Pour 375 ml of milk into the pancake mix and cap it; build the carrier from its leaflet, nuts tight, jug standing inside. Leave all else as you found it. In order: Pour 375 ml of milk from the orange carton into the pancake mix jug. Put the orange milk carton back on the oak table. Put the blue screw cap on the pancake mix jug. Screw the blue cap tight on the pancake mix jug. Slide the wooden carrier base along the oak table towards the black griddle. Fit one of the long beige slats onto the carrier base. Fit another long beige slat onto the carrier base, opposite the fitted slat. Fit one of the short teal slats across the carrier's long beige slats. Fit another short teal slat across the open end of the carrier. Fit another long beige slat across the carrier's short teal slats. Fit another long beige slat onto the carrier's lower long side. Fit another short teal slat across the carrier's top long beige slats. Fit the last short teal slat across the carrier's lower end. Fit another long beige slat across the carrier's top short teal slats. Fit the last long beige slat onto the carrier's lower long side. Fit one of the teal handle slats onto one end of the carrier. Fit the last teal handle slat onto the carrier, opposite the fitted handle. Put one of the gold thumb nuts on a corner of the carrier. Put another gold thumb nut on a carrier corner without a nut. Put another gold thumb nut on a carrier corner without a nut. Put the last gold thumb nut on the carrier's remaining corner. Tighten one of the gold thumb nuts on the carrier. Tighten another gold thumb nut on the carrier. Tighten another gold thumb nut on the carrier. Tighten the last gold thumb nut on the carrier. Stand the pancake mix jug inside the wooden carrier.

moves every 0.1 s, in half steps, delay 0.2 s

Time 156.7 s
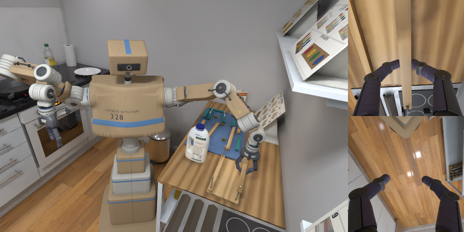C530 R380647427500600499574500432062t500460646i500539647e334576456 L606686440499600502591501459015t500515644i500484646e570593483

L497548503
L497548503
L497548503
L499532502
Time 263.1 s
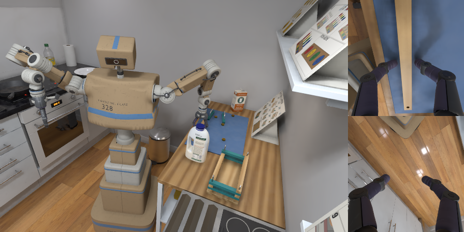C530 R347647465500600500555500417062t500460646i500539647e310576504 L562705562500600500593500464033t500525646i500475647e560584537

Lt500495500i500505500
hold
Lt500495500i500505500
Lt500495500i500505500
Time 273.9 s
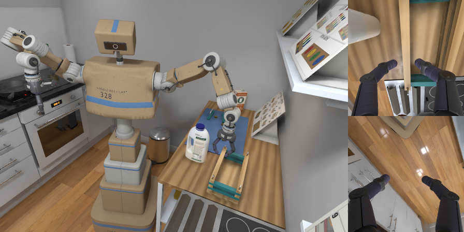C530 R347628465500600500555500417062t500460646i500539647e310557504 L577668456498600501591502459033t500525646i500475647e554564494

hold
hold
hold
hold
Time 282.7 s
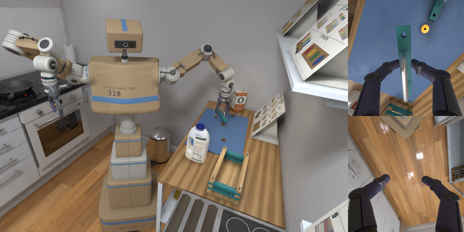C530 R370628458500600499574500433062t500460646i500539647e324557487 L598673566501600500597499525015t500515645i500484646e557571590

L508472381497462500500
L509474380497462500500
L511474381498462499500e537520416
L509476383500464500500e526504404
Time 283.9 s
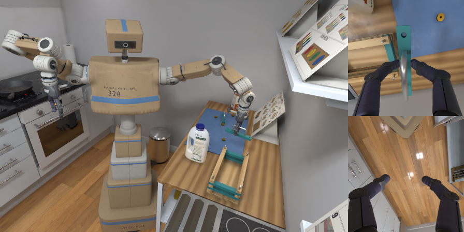C530 R370628458500600499574500433062t500460646i500539647e324557487 L606664493500600502549498587015t500515645i500484646e568576534

L501512493
hold
hold
L497496500498502499500
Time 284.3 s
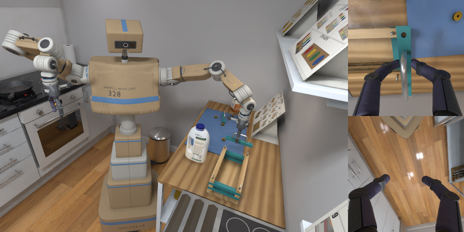C530 R370628458500600499574500433062t500460646i500539647e324557487 L606670488500600501540499591015t500515645i500484646e568582526

hold
L496500499
L491504489498500499500
L485510477496500499500
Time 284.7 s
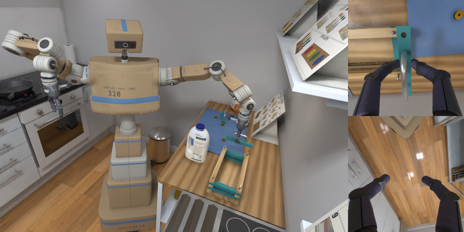C530 R370628458500600500574500433062t500460646i500539647e324557487 L606671487500600500541500591015t500515645i500484646e568581526

L482514472496500499500
L485514477496500499500
L492514488
L497514497
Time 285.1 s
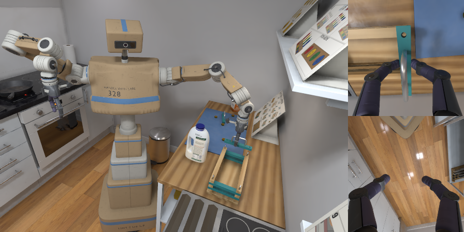C530 R370628458500600499574500433062t500460646i500539647e324557487 L604674483501600498541501591015t500515645i500484646e568583524

L497514503
L497510503
hold
hold
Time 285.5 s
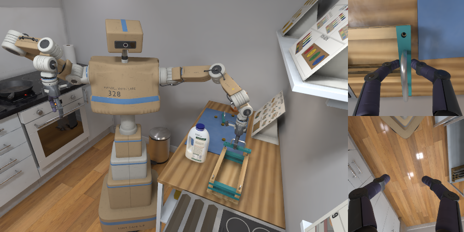C530 R370628458500600499574500433062t500460646i500539647e324557487 L603677482501600497541502591015t500515645i500484646e568585524

hold
L496496502
L496500502
L496508502
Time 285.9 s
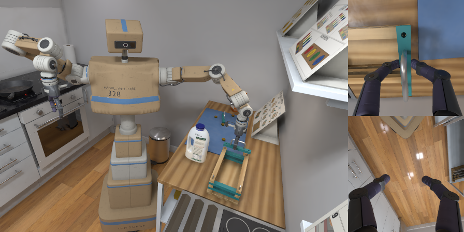C530 R370628458500600499574500433062t500460646i500539647e324557487 L603678481501600497541502591015t500515645i500484646e568585523

L497512503
L497508503
hold
hold
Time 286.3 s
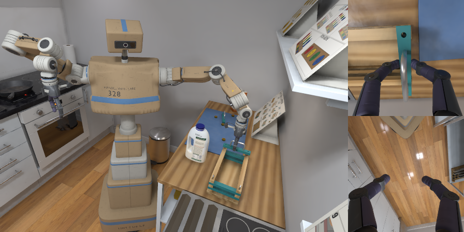C530 R370628458500600500574500433062t500460646i500539647e324557487 L603680481501600497541502591015t500515645i500484646e568586523

hold
hold
hold
L499494502
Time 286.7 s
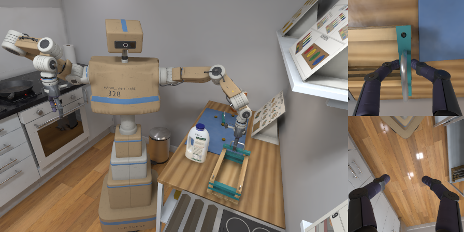C530 R370628458500600499574500433062t500460646i500539647e324557487 L603680481501600497541502591015t500515645i500484646e568587523

hold
L497494503
Lt500470483i500546468
L497496503
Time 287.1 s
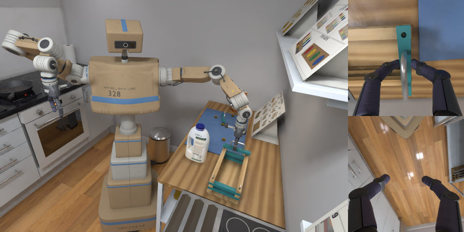C530 R370628458500600499574500433062t500460646i500539647e324557487 L603680481501600497541502591015t500515645i500484646e568587523

hold
L497502503
L497510503
L497514503
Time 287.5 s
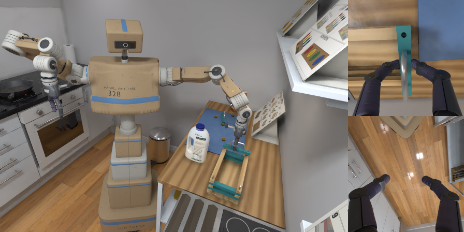C530 R370628458500600499574500433062t500460646i500539647e324557487 L603680481501600497541502591015t500515645i500484646e568587523

L499510502
L497504503500500497500
hold
L496496502
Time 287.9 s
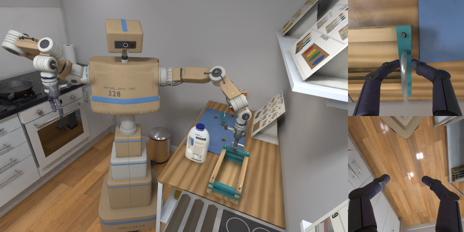C530 R370628458500600500574500433062t500460646i500539647e324557487 L603683482501600497541502591015t500515645i500484646e568588523

hold
Lt500474486i500541474
Lt500488495i500519492
Lt500501500i500499500
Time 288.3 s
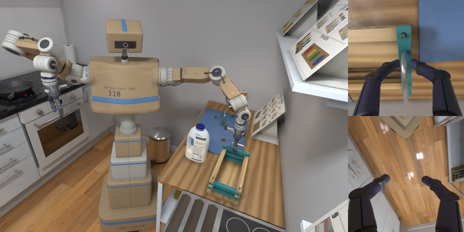C530 R370628458500600499574500433062t500460646i500539647e324557487 L603683482502600497541502591015t500515645i500484646e568588523

L499494502t500503500i500497500
Lt500504500i500496500
Lt500507500i500494500
hold
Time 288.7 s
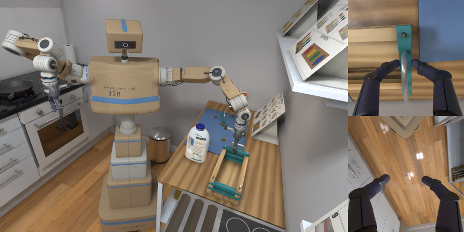C530 R370628458500600499574500433062t500460646i500539647e324557487 L603683482502600497541502591021t500518645i500481646e568588523

Lt500504501
L496494502
L496474502500502500500
L497446503500504500500
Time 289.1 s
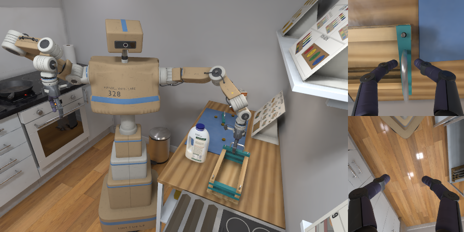C530 R370628458500600500574500433062t500460646i500539647e324557487 L603683481502600497541502591032t500524646i500476646e568588523

L497412503503512500500
L497386503506522500500t500501500
L498372509506528500500
L497370519506528500500
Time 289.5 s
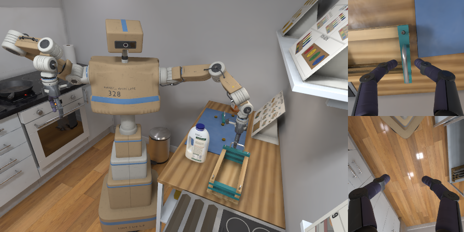C530 R370628458500600499574500433062t500460646i500539647e324557487 L603671482502600498547501588032t500524646i500476646e567583524

L502390551508528499500
L506414583508530499500
L510456610508530499500
L511494624509528502500
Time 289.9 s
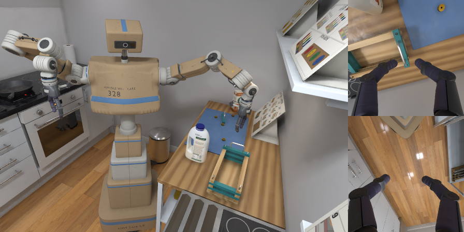C530 R370628458500600500574500433062t500460646i500539647e324557487 L604647488503600501564497577033t500525646i500476646e562569525

L513518628509528502500
L513526625509528502500
L511530627509530502500
L510532625510530501500
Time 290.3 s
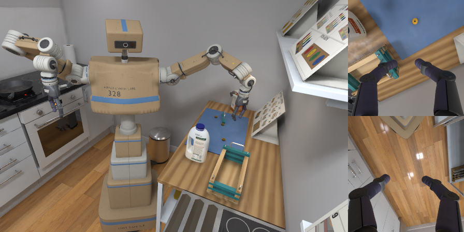C530 R370628458500600500574500433062t500460646i500539647e324557487 L607647513502600505578495562033t500525646i500476646e564564543

L508534627508530499500
L510536625507528501500
L510540625509528502500
L511542624509528502500
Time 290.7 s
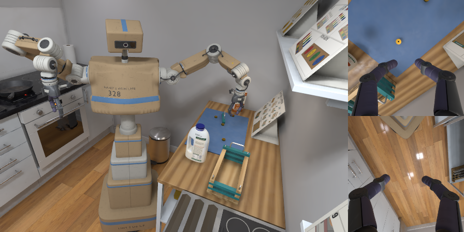C530 R370628458500600500574500433062t500460646i500539647e324557487 L609654538503600509589493544033t500525646i500476646e565566561

L510542618509528502500
L511544621507530504500
L509546620507530504500
L510548618506528502500
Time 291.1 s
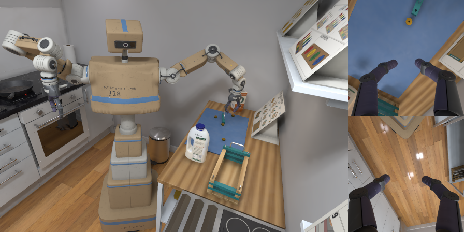C530 R370628458500600500574500433062t500460646i500539647e324557487 L612663563503599513597494525033t500525646i500476646e564568572

L510550618507528501500
L510550616509528502500
L510554616507528504500
L511554611506528502500
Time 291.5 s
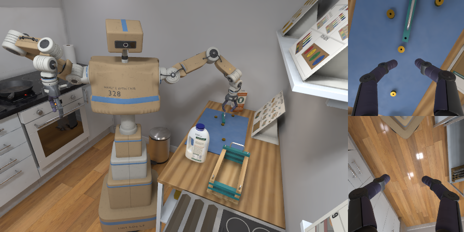C530 R370628458500600500574500433062t500460646i500539647e324557487 L615674588503598517600496504033t500525646i500476646e564573578

L508546596506524502500
L505536578506520502500
L504518545504512498500
L500506518
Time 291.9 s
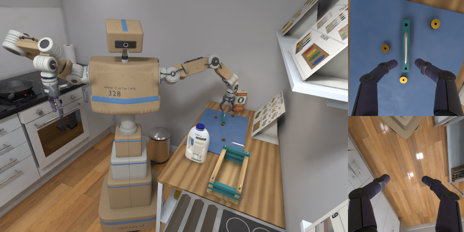C530 R370628458500600500574500433062t500460646i500539647e324557487 L617685609503598520599500486033t500525646i500476646e567583580

L499498504501500498500
hold
hold
hold
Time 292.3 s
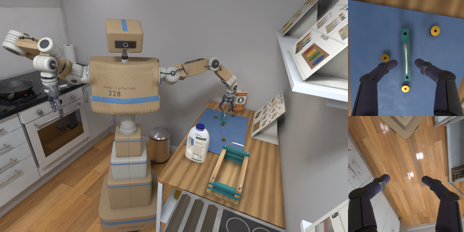C530 R370628458500600500574500433062t500460646i500539647e324557487 L617687613504598522598500482033t500525646i500476646e568586581

hold
L496498502
hold
hold
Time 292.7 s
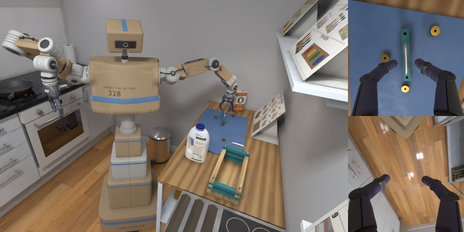C530 R370628458500600500574500433062t500460646i500539647e324557487 L617687613504598522598500482033t500525646i500476646e568587581

L497530500
L497562500
L498574499
L499562502
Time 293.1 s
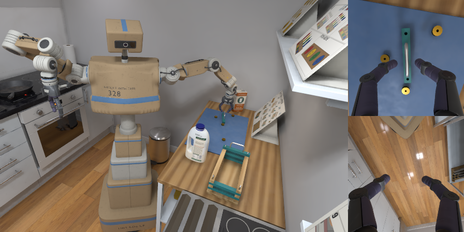C530 R370628458500600500574500433062t500460646i500539647e324557487 L617691613503598522598500482033t500525646i500476646e568588581

L499542502
L497526500
hold
L497502500
